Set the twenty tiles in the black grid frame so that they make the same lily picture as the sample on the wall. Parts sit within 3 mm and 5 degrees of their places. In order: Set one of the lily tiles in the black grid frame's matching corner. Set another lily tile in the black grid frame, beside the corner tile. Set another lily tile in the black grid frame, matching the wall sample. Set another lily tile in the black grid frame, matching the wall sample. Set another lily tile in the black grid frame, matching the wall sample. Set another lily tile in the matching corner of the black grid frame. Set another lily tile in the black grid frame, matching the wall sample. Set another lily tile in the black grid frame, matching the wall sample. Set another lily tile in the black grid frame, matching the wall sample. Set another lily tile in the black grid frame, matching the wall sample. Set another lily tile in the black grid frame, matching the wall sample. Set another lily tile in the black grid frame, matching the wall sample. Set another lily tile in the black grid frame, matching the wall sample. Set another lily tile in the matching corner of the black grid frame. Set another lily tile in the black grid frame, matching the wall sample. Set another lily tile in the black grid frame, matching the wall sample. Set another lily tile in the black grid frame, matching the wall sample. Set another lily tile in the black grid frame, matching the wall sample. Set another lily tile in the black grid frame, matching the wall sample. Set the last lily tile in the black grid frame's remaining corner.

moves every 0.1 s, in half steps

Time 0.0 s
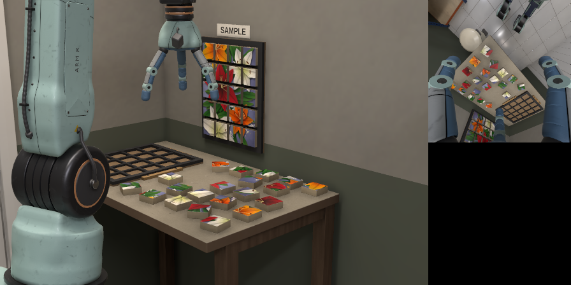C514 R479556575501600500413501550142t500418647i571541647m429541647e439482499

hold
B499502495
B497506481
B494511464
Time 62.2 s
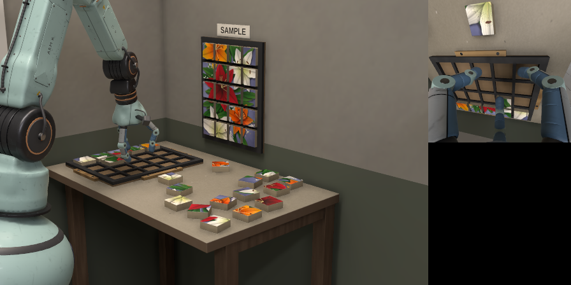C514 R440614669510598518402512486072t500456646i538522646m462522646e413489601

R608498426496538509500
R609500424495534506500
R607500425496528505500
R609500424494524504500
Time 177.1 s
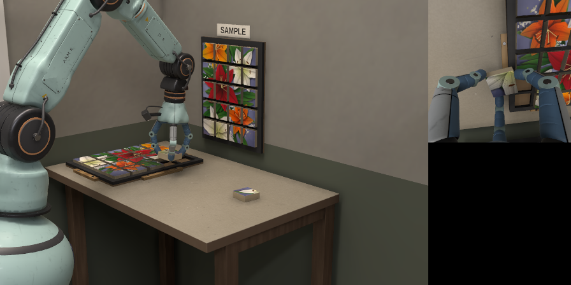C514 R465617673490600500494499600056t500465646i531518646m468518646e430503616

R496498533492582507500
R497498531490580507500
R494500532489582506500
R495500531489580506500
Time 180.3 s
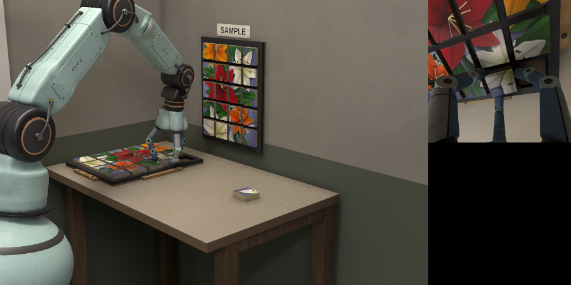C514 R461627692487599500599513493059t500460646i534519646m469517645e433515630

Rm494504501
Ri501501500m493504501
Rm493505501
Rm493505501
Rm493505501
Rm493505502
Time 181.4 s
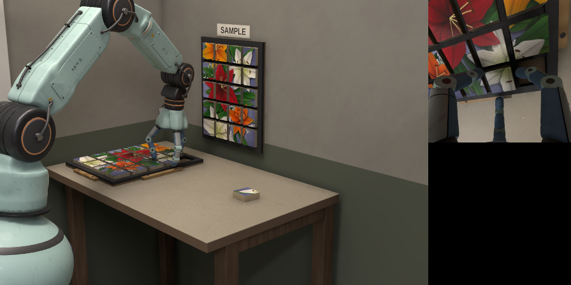C514 R462625692487599500599513493070t500459646i536520646m459523647e433515630

R521446472499508497500t500498500m502499499
R546452442497520497500m504497499
R568468414497530497500
R578482401495536496500
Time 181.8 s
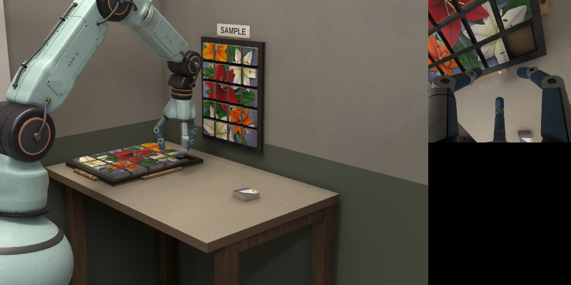C514 R471616680490600501597510479071t500457646i537521646m461522646e433507620

R580488398495538496500
R580494398496540494500
R579498400496540494500
R579502400496540494500
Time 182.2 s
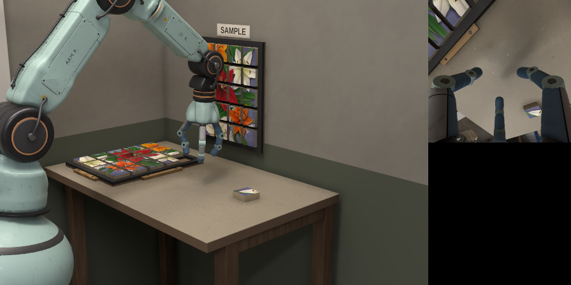C514 R489614658494600501587506451071t500457646i537522646m462522646e437504610

R581506399496542494500
R579512400496540494500
R577516403496540494500
R567520416496534494500
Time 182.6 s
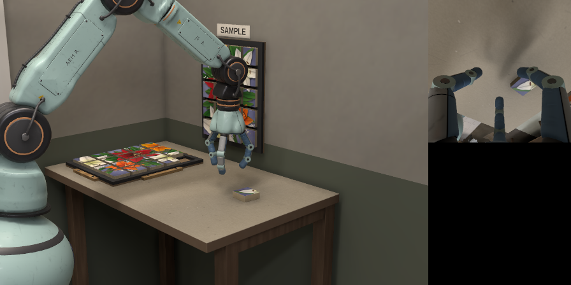C514 R506617637498600501568502427071t500457646i537522646m462522646e444505603

R551524435498526495500
R530522463499516497500
R513516486
hold
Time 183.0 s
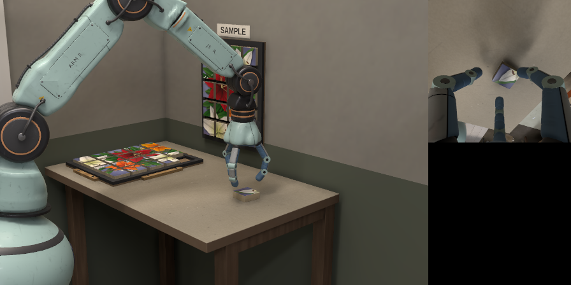C514 R514621627499600500558501419071t500457646i537522646m462522646e449507601

R500502500
hold
hold
hold
R499516502
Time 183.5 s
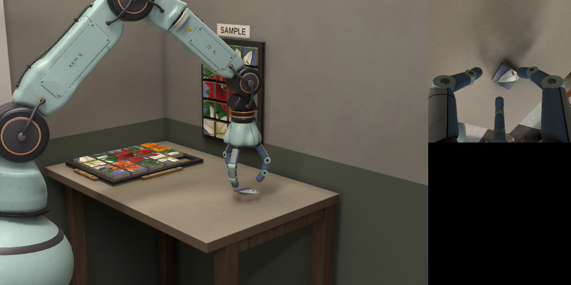C514 R514621627500600500558500419071t500457646i537522646m462522646e449507601

R499530502
R499534502
R499530502t500505500i495497500m505497500
R500520500t500512500i490494500m510494500
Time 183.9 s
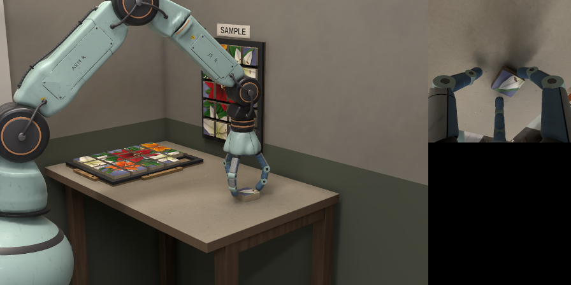C514 R514628627499600500558500419069t500458646i537521646m462522646e451510602

R500512500m510494500
Rt500501500i499499500m502499500
Rt500501499i496498499m505498499
Rt500501499i494497498m506498498
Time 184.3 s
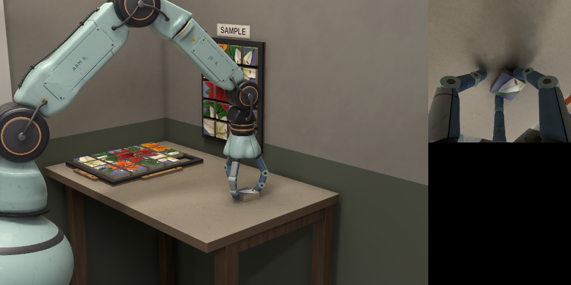C514 R514630627500600500558500419056t500465646i532517646m468518646e452511602

R500500500500502500500t500505499i492496498m508496498
hold
hold
hold
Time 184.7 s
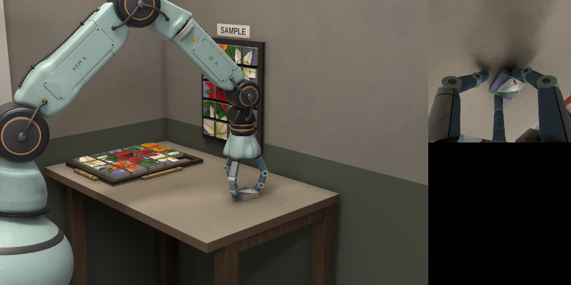C514 R514630627500600500557500418050t500470645i531515646m469515646e452511602

R500492500m507499499
R499482502500496500500
R496460509500486500500
R490444522502472501500
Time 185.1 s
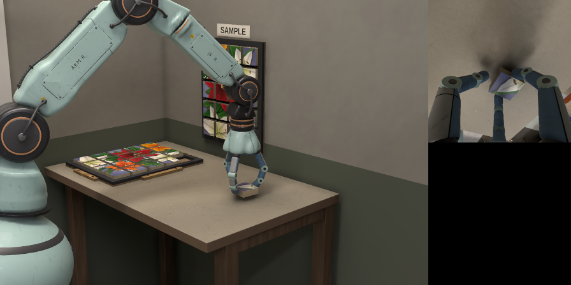C514 R513625628500600500561500421050t500470645i531515646m469515646e450509602

R479452541501444503500
R468468560502418505500
R463480571503406508500
R464486574504404506500
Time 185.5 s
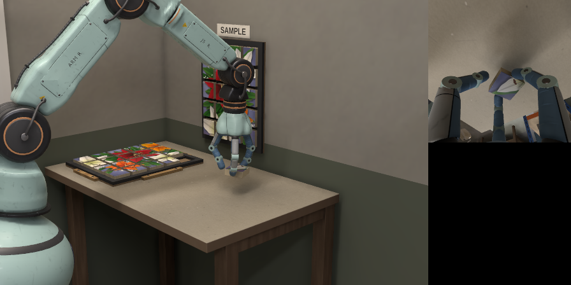C514 R507617640496600500593504464050t500470645i531515646m469515646e445507605

R464490574506404505500
R463492571508404506500
R463494571508406506500
R465496572510406507500
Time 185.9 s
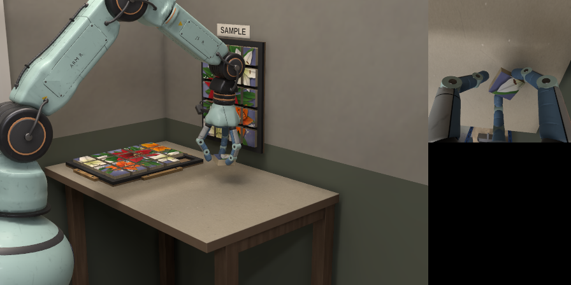C514 R499615656492600500593507536050t500470645i531515646m469515646e443508611

R463498571510406507500
R463500571513406506500
R462502573513406506500
R464502574515406507500
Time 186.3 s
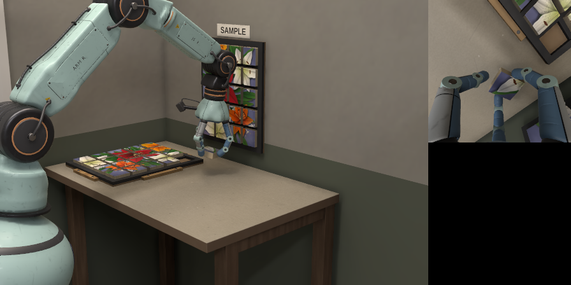C514 R491615670487599501554506584050t500470645i531515646m469515646e443513618

R465504572517408506500
R465506572517408506500
R462508573517408506500
R463512571518410504500
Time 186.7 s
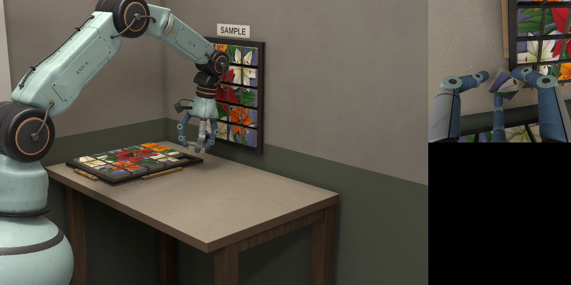C514 R482616688481598500477495597050t500470645i531515646m469515646e442519627

R470516561518424504500
R476518548515438505500
R485518528510462502500
R494514513504484500500
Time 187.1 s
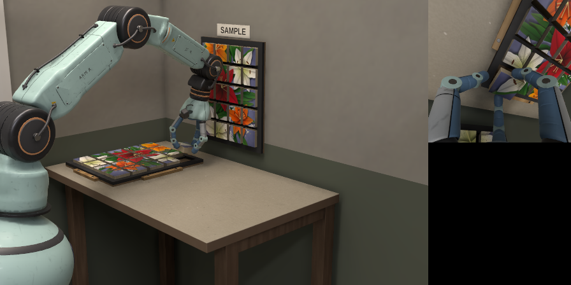C514 R477620698478598501437485576050t500470645i531515646m469515646e442526633

R498506504
hold
hold
hold
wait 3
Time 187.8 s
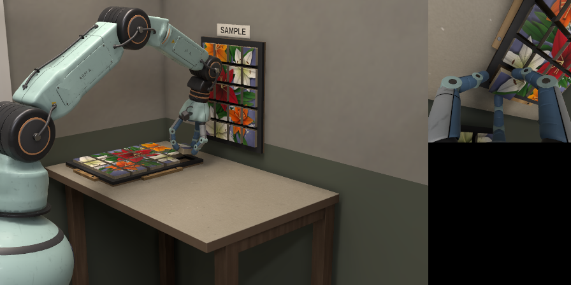C514 R476621699478598501435485575050t500470645i531515646m469515646e442526633

hold
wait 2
R497510503502502501500
R496520505
R497520503
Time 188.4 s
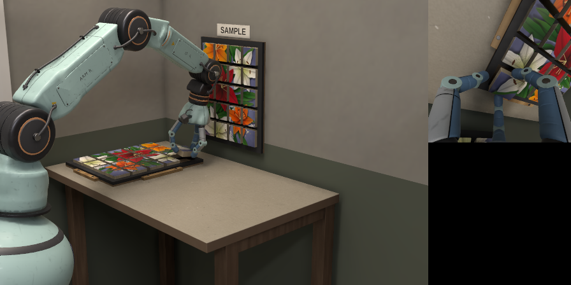C514 R476624699478598502436484575050t500470645i531515646m469515646e442527634

R499516502
R500512500
R500508500
R504506500500502500500
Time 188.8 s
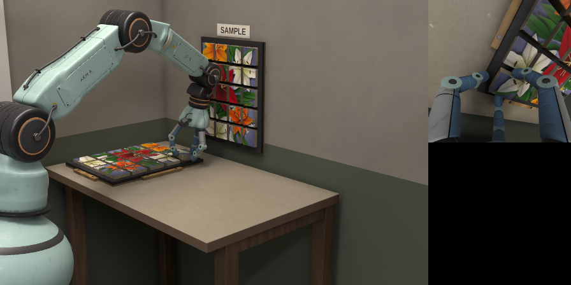C514 R476626699478598502436484575050t500470645i531515646m469515646e442528634

R509506500
R504506500499500493500
R500506500497500488500
R500504500496500489500t500497500i495500499m503500499
